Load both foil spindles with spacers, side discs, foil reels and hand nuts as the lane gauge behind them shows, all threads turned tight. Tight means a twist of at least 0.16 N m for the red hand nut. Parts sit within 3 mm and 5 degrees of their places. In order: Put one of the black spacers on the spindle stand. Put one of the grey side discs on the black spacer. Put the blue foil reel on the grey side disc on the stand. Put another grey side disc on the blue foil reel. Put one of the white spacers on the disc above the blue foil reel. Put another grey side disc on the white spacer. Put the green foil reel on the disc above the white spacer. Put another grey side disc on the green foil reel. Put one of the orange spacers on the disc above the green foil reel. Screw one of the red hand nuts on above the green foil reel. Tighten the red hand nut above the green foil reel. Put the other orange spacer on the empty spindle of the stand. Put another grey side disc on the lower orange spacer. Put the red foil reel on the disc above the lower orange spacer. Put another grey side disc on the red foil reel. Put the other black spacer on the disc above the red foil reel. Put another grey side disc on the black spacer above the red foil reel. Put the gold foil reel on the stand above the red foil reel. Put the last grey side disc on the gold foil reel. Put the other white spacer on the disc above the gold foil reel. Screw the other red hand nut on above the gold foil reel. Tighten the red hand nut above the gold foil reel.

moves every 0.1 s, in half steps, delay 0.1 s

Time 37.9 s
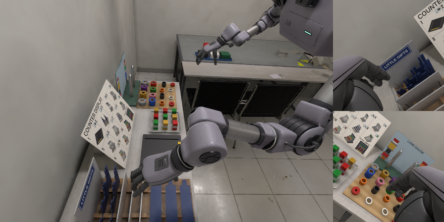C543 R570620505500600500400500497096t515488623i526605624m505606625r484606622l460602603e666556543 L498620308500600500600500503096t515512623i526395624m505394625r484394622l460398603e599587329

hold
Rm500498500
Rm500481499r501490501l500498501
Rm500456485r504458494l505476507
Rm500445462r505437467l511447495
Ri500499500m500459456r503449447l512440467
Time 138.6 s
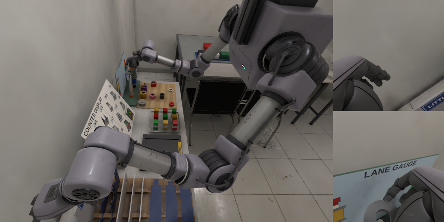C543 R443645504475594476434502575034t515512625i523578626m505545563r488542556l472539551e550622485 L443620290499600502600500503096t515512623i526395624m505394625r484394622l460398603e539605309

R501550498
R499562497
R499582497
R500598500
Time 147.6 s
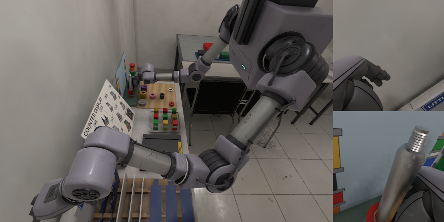C543 R443683504476594476434503575029t514514625i523572626m505545563r488543556l472540551e550624478 L443620290499600502600500503096t515512623i526395624m505394625r484394622l460398603e539605309

R523494520500502500500t500499500i500501500
R552496514500508500500i500501500
R576504496500516500500t500498500i500504500m500500502r500499502l500500501
R580514458500522500500t500495500i501508500m500499505r500499505l500499504
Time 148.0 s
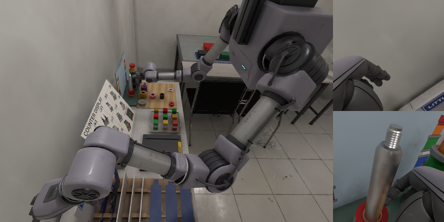C543 R448682507475594476436503577032t514512625i523574626m505545563r488543556l472539551e556626481 L443620290499600502600501503096t515512623i526395624m505394625r484394622l460398603e539605309

R567518425500526500500t500492500i501511500m500500506r500499505l500499505
R548522410500526500500t500490500i501511500m500500506r500499505l500499505
R538526411500524500500t501494500m500500506r500499505l500499504
R524528440500516500500t500498500r500499504
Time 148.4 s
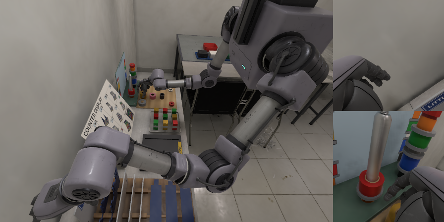C543 R463685494471594481451502587045t514505625i524585626m505544569r488542561l473538556e569630470 L443620290500600502600500503096t515512623i526395624m505394625r484394622l460398603e539605309

R512528468500508500500t500501500r500499503l500500502
R503516488t500502500m500500501
hold
hold
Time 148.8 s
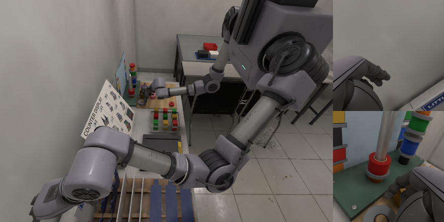C543 R466690486470594484458502591048t515503625i524588626m505544574r489540566l473538559e571631461 L443620290499600502600500503096t515512623i526395624m505394625r484394622l460398603e539605309

hold
R498514503t500499500
R498526503t500503500i500497500
R499522502t500507500i499493500
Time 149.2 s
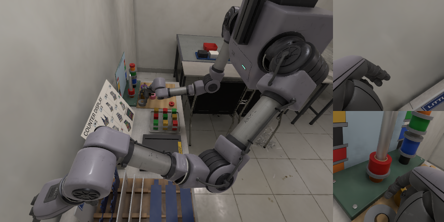C543 R466691486470594484458502591047t515504625i524588626m505544574r489540566l473538559e571631461 L444620290499600502600500503096t515512623i526395624m505394625r484394622l460398603e539605309

Rt500510500i499491500
Rt500509500i499490500
Rt500508500i499490500
Rt501499499i500498499
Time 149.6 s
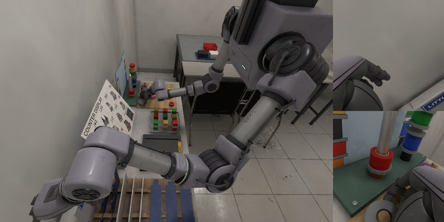C543 R466694486470594484457502590036t515511625i523580626m505544574r489540566l473538559e570631462 L443620290499600502600500503096t515512623i526395624m505394625r484394622l460398603e539605309

Rt501504500i500494499m500500499r500500499l500500499
Rt501510499i499490498m500500497r500500497l500500497
Rt501512499i499489498
Rt501515499i499487498m500500497r500500497
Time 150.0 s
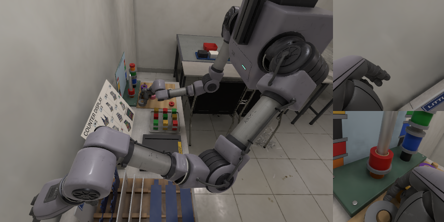C543 R466694486470594484457502590035t515510625i523578626m505544573r489540565l473538558e570631462 L443620290499600502600500503096t515512623i526395624m505394625r484394622l460398603e539605309

R500498500i499487498m500500497r500500497l500500498
R500482500m500500497l500500498
R499462502m500500497r500500497l500500498
R497430505500496500500m500500497l500501498
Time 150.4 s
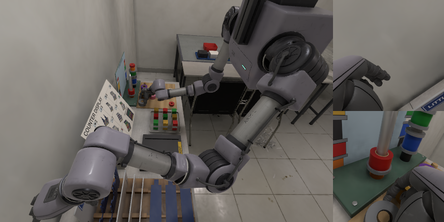C543 R466693486470594483458502591034t514512625i523578625m505544569r489540561l473538555e571631462 L443620290499600502600500503096t515512623i526395624m505394625r484394622l460398603e539605309

R494402506500490500500m500500497r500501497l500501498
R491386508500488500500
R491382508500488500500m500500497r500501498l500501498
R488384509498486499500
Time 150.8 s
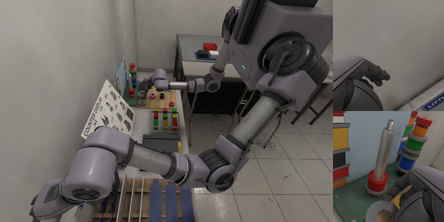C543 R465674487470594482453502588034t514512625i523578625m505544565r488541557l473539553e572631464 L444620290500600502600500503096t515512623i526395624m505394625r484394622l460398603e539605309

R483386513498484499500
R465396528500484500500t503514498m500501499r500501499l500501499
R444416544501482498500
R426448559500484500500
